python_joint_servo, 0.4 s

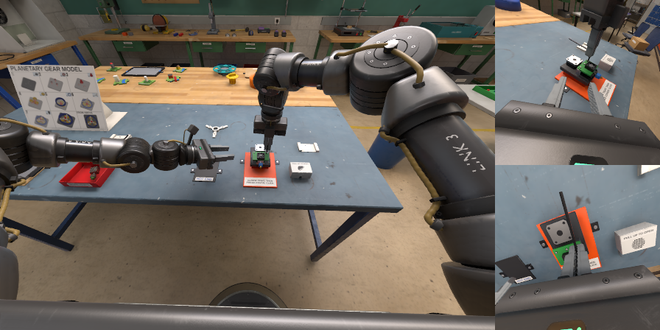R joints 109 -2 -119 63 -71 30 -18, 619 -63 96, 0 0 -100, -12 -99 0, 3. L joints 93 45 -121 113 9 -6 -98, 574 86 101, 44 -83 -34, -89 -46 0, 42. Torso joints 727. Base. Head 1 48. Camera 130 3 522, 67 2 -74, 3 -100 0
right.servo_j([1.899, -0.036, -2.084, 1.094, -1.245, 0.530, -0.321])
right.gripper.move(0.003)
left.servo_j([1.621, 0.779, -2.118, 1.967, 0.154, -0.101, -1.703])
left.gripper.move(0.042)
torso.move(0.727)
base.move(0.000, 0.000, 0.000)
head.move(0.026, 0.829)

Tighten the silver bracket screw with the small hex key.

right.servo_j([1.894, -0.027, -2.070, 1.108, -1.259, 0.509, 0.586])
right.gripper.move(0.000)
left.servo_j([1.619, 0.778, -2.118, 1.966, 0.155, -0.101, -1.704])
